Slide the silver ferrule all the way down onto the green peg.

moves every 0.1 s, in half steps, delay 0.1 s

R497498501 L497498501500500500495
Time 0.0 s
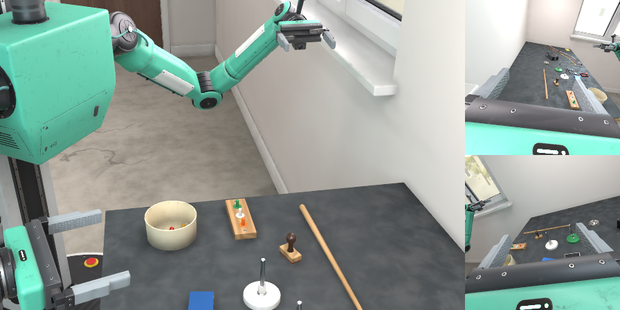C529 R462613399587507549547521414110e354664416 L553600583516508402401501484110e480660658

L492500494504502497500
L484502483507506495492
L471504468511510492500
L461508456515512487489
L450512444521516486500
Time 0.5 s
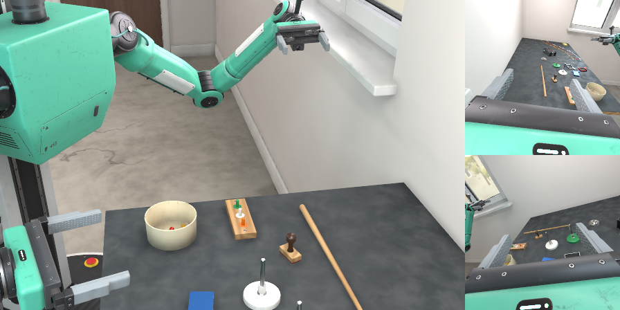C529 R462613399587507549547521414110e354664416 L549601578512513402401506489087e481659658

L438516431524518483489
L431520423527520482500
L427524421526520484490
L427524421524520483500e532486476
L427526421524520483490e535488466
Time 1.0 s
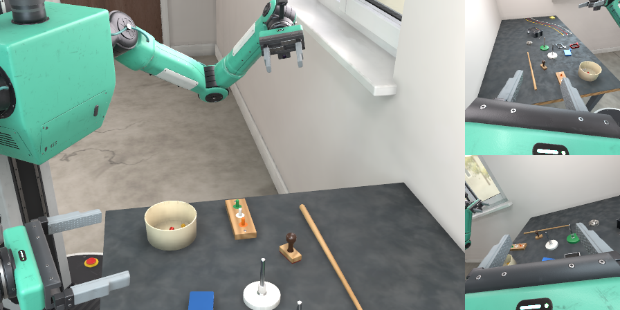C529 R462613399587507549547521414110e354664416 L533607559499534406403521509065e486654657

L427528421524520483500
L429528422523520485490
L428530424523520485500
L428532424521518484490
L430534425522518482500
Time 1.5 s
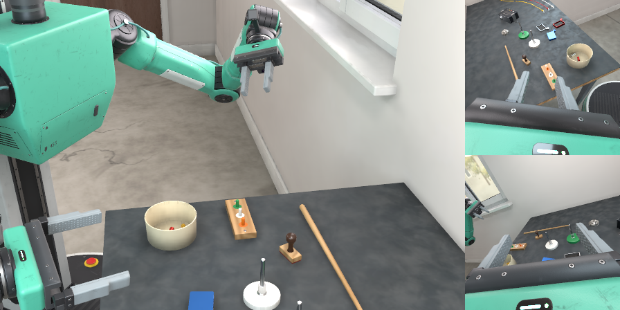C529 R462613399587507549547521414110e354664416 L515615538490554416410531531036e496650647

L430534425523518485490
L432534426523518485500
L431536428524520483489e537492404
L433538429524520483500
L435538429524520483500
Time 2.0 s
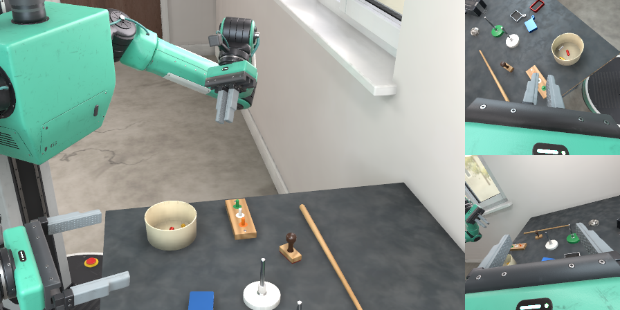C529 R462613399587507549547521414110e354664416 L497624518486572432422535553014e506647627

L436540430524520483500
L436544430525520481500
L439546434525520481500
L444546438527522482500
L451544446528522480500
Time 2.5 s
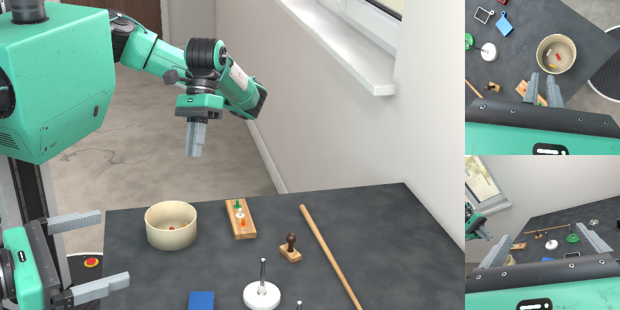C529 R461613399587507549547521414110e353664416 L481636499489588453439531573014e511642599

L455544451528522480500e508452417
L464544460525520481500e506444429
L473542469524520483500e503448436
L479538479523518485500e502448447
L487532485521516486500e503454459
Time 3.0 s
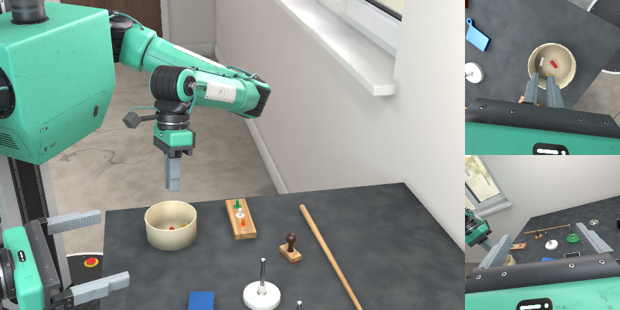C529 R461613399587507549547521414110e353664416 L471648487497597477459520589014e512631577

L495524493515512487500e500464469
L496518498511510492500e501472480
L500510500507506495500
hold
hold
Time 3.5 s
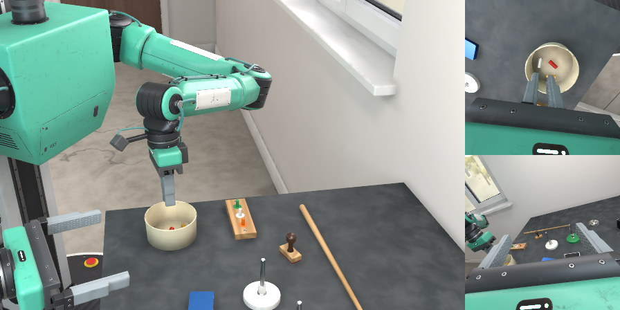C529 R461613399587507549547521414110e354664416 L470653485504599489469512594014e512622570

hold
hold
L498498504
L497496505
hold
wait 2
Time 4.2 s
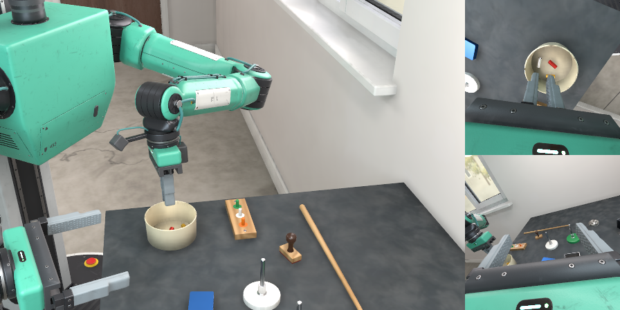C529 R461613399587507549547521414110e354664416 L469653485504599488469512594014e512622570

L498516495
L499534488499502502500
L500552487
L501562489
L500562491
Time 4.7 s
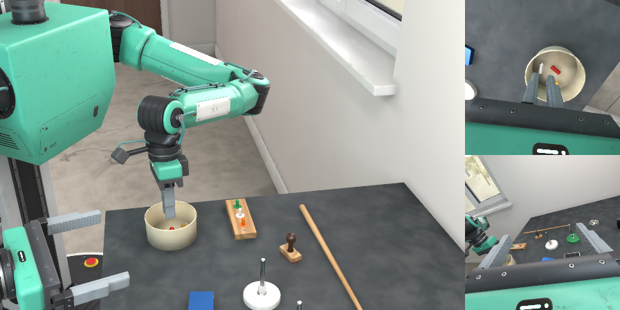C529 R461613399587507549547521414110e354664416 L470661483503599488469512594014e511625569

L500556496
L502544496e495516502
L501534498
L501524498
L500518500
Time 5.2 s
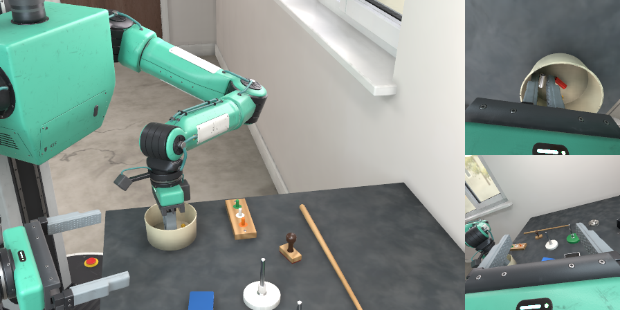C529 R461613399587507549547521414110e353664416 L470674481503599488469512594014e509631570

L499510502
hold
hold
L499498502500500500486
hold
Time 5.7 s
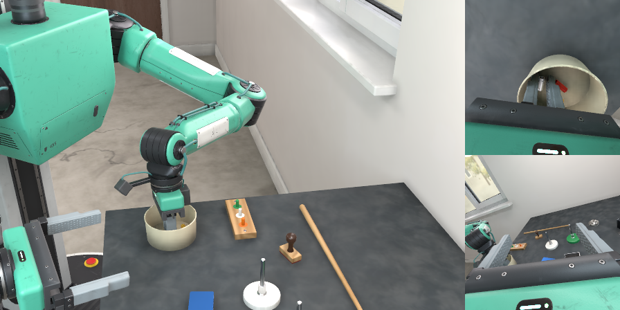C529 R461613399587507549547521414110e353664416 L470676481503599488469512594013e509633570

hold
hold
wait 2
L498484504
L499470506
L498454508497500501500
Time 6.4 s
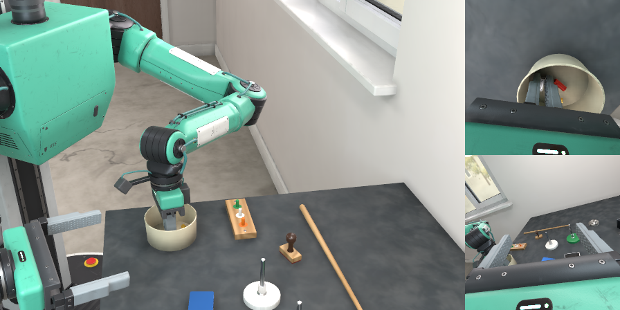C529 R462613399587507549547521414110e353664416 L470674481503599488469512594009e509632570

L497446510496498503500
L499444511490492506500
L501448512485488513500
L504454513478484518500
L508458515475482519500
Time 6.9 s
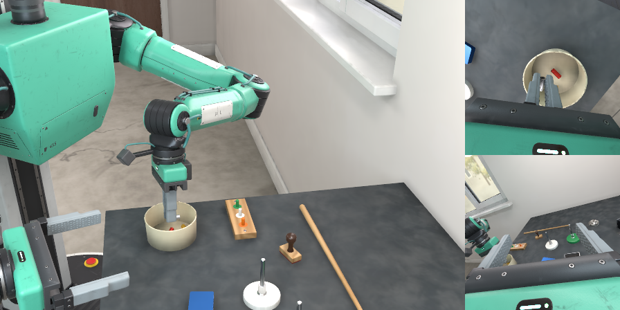C529 R461613399587507549547521414110e353664416 L470661483498598480463518591009e511630574

L513466518474482521500e509522567
L519472521474482521500
L524478523474480521500
L526482524472480520500
L528486525472482520500
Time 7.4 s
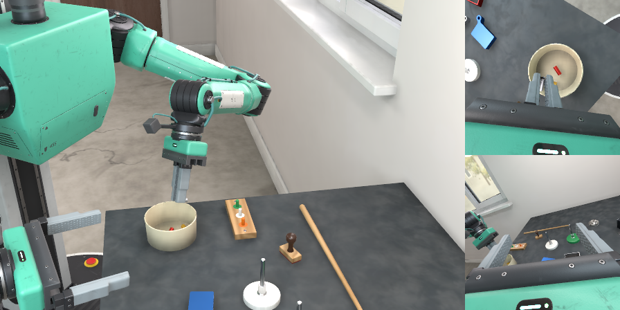C529 R461613399587507549547521414110e353664416 L475654488486589456444529577009e513636591

L530488526472482520500
L530490524474482521500
L530492524474480521500
L530494524472480520500
L530494524472482520500
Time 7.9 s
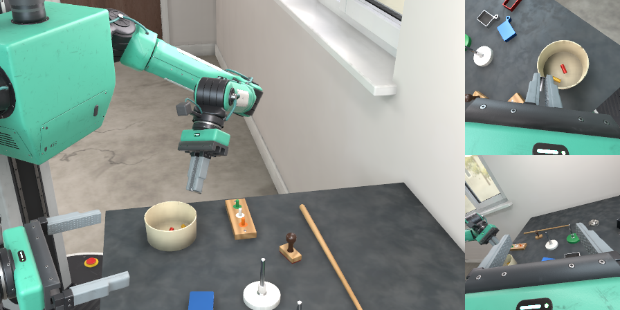C529 R461613399587507549547521414110e353664416 L483651494481573434426534558009e509646613

L532494525472482520500
L533496523474482521500
L530498524474480521500
L530498524472480520500
L532498525472480520500e459524560
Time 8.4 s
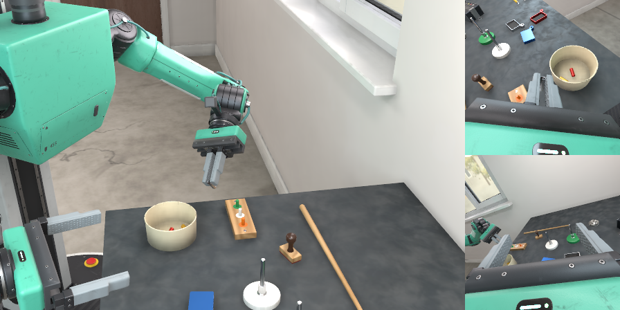C529 R461613399587507549547521414110e353664416 L492651500483551416412530537009e500655631

L535500524472482520500
L533504523472482520500
L530508524472482520500
L530512524474480521500
L531514522474480521500
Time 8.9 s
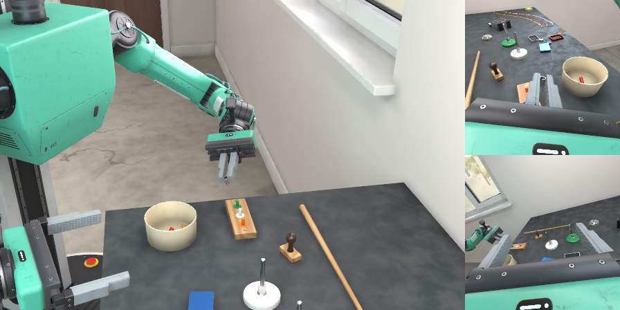C529 R461613399587507549547521414110e354664416 L501652506491527404403520515009e488661645

L527520518474482521500
L521524515475482519500
L514524512479484516500
L507522508482486513500
L503518504487490509500
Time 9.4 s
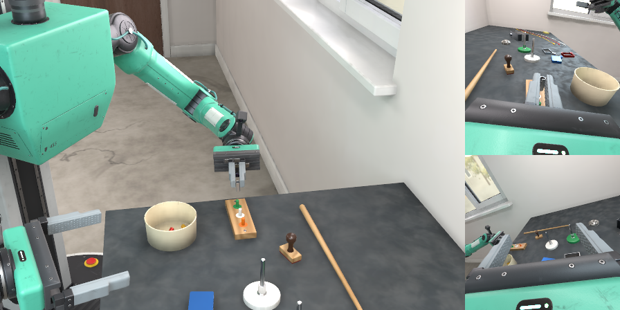C529 R461613399587507549547521414110e354664416 L506658510503506400400505497009e475669651

L501514503490492506500
L502506501494496504500
L499502502
hold
hold
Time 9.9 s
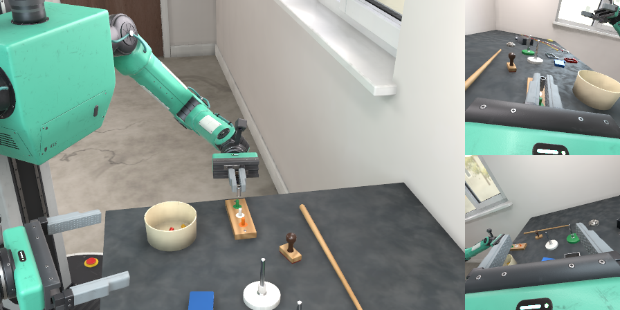C529 R462613399587507549547521414110e354664416 L507661510507500400400500493009e468675650

hold
L498500504
L496504504
L496506504
L496506504
L497508505
L497510505
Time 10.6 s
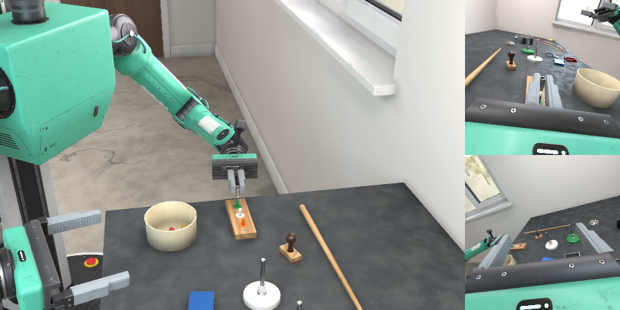C529 R461613399587507549547521414110e354664416 L506662511507500400400500493009e467675651

L498508504
L499506502
L499506502
L499506502
L499508502
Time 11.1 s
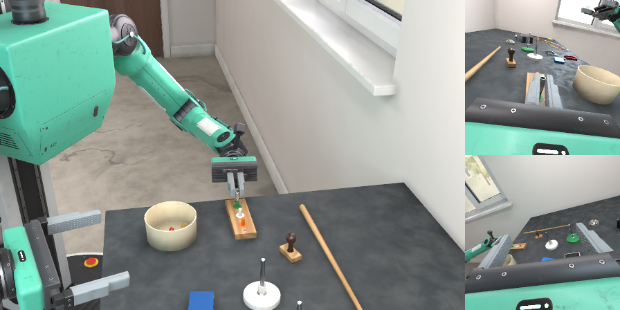C529 R461613399587507549547521414110e354664416 L506664511507500400400500493009e465677650

L499508502
L499510502
L499508502
L499508502
L499508502
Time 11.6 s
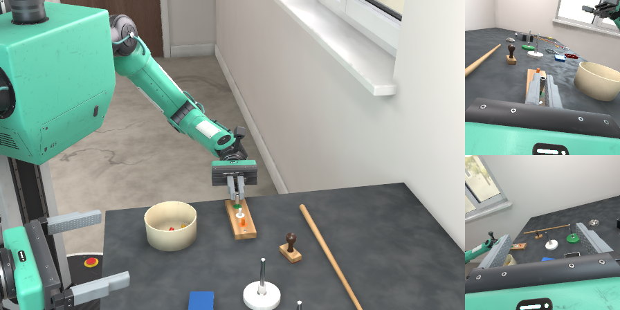C529 R462613399587507549547521414110e354664416 L506667511507500400400500493009e463678650

L499508502
L499508502
hold
L499502502
hold
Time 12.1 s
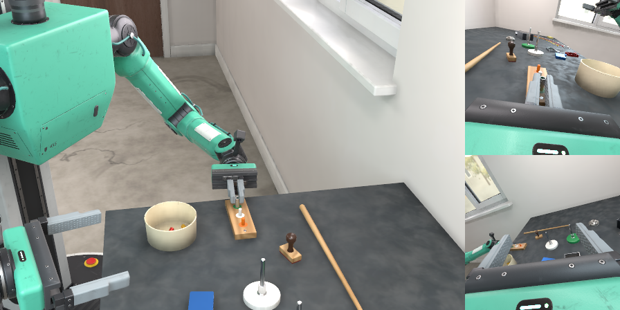C529 R461613399587507549547521414110e354664416 L506669511507500400400500493009e461680649

hold
L499500502500500500517
hold
hold
hold
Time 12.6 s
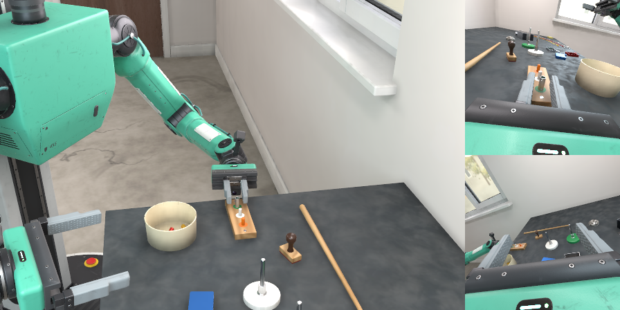C529 R462613399587507549547521414110e354664416 L506669511507500400400500493026e461680649

L498496508
L497492519
L496486534
L496480545
L494472553500500500500
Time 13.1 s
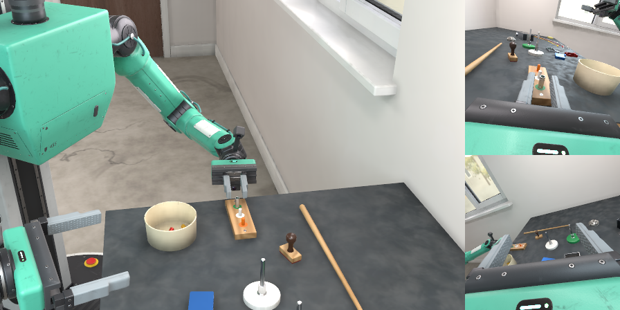C529 R462613399587507549547521414110e354664416 L506668516507500400400500493026e460679652

L496464558
L495460555
L494458548500500500500
L496460536
L498466521
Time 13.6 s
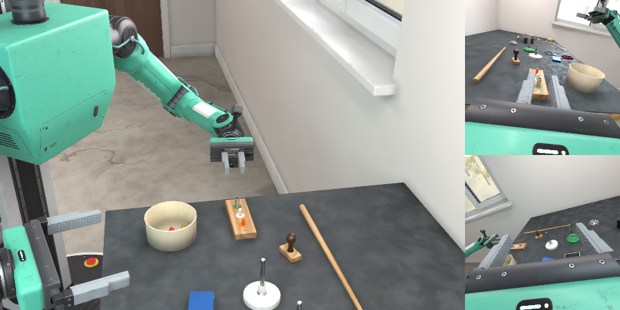C529 R461613399587507549547521414110e354664416 L504658529508500400400500492026e457671664

L499476511
hold
hold
L499498502
hold
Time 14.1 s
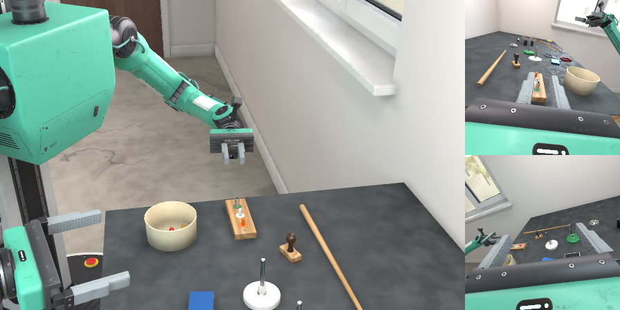C529 R462613399587507549547521414110e354664416 L504654531508500400400500492026e459667668

hold
hold
hold
hold
hold
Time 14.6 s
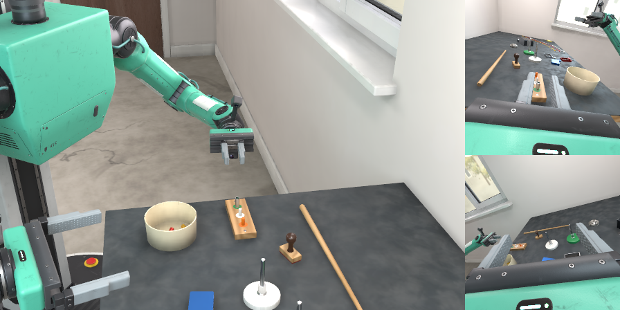C529 R462613399587507549547521414110e354664416 L504654531508500400400500492026e458667668

done
